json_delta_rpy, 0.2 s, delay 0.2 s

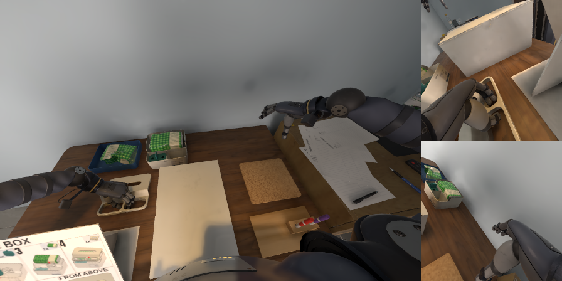R 481 -330 303, 16 7 -98, 89 41 18, 96, tips 15 -12 123, 21 106 124, 4 106 125, -13 107 122, -28 104 102. L 388 327 24, -27 0 -96, 2 100 -1, 26, tips 15 -26 124, 23 -68 125, 6 -68 125, -10 -40 66, -22 -39 60. Base. Head -11 49. Camera 127 -15 680, 65 -12 -75, -19 -98 0

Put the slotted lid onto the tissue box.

{"left": {"grip": 0.13, "thumb": {"thumb_x": 0.1, "thumb_y": -2.2, "thumb_z": 0.1}, "index": {"index_x": 0.0, "index_y": 2.8, "index_z": 0.1}, "middle": {"middle_x": 0.0, "middle_y": 4.5, "middle_z": 0.1}}}
